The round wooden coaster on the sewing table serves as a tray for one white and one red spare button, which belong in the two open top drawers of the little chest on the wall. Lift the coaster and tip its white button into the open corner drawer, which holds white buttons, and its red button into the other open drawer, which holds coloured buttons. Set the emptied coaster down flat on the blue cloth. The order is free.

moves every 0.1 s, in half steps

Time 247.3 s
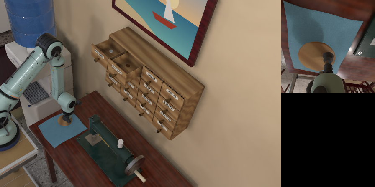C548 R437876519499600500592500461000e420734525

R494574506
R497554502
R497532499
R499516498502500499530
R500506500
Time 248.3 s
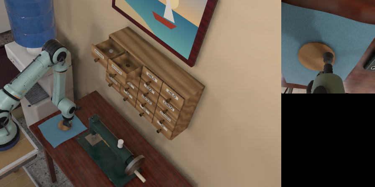C548 R437890520500600500592500461040e424748532

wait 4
R499498498
R500498496
hold
hold
hold
R499486498
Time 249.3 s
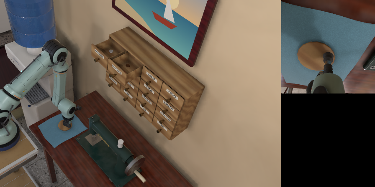C548 R437890519500600500592500461040e424748532

R499472498
R497452499
R497434499
R499424498
R499426498
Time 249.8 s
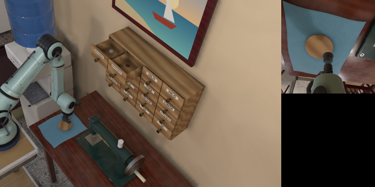C548 R437878519500600501592500461040e420734526

R499444498
R497466499
R498484501
hold
R499498498
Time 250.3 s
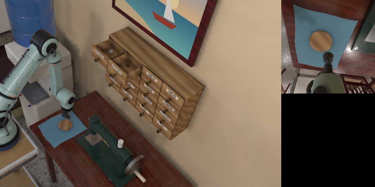C548 R437868519500600500592500461040e416726521

hold
hold
hold
hold
hold
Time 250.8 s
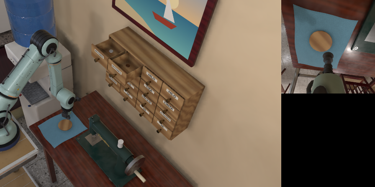C548 R437868519500600500592500461040e416726521

hold
hold
hold
hold
hold
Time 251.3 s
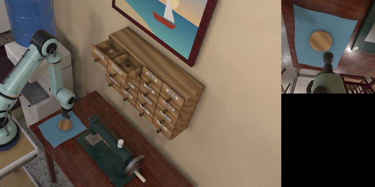C548 R437868519500600500592500461040e416726521

done
